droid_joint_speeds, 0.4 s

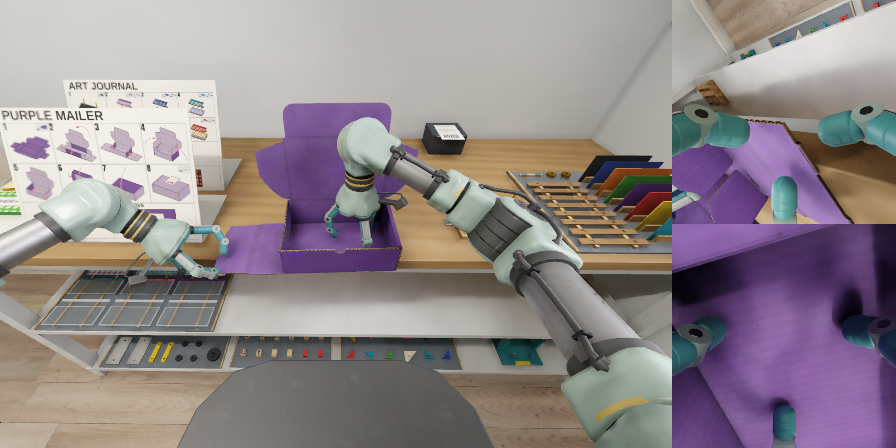R joints 77 12 -67 77 122 -135 -27, 559 -45 17, 0 1 -100, -73 69 1, 84, tips 0 -51 147, 44 25 146, -42 25 146. L joints 64 63 -67 96 140 -83 -41, 478 259 6, 2 -67 -74, -2 74 -67, 47, tips 0 32 133, 27 -16 133, -27 -15 133. Torso joints 232. Base. Head 0 43. Camera 107 1 474, 73 0 -68, 0 -100 0

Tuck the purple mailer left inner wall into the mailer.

[0.00, 0.00, 0.00, 0.00, 0.00, 0.00, 0.00, 0.37, 0.000, 0.000, 0.000, 0.000, 0.000, 0.000, -0.004, 0.001, 0.000, 0.00, -0.01, 0.00, -0.01, 0.00, 0.00, 0.00, 0.67, 0.000, 0.000, 0.000, 0.000, 0.000, 0.000, 0.000, 0.000, 0.000, 0.000, 0.000, 0.000, 0.000, 0.00, 0.00]
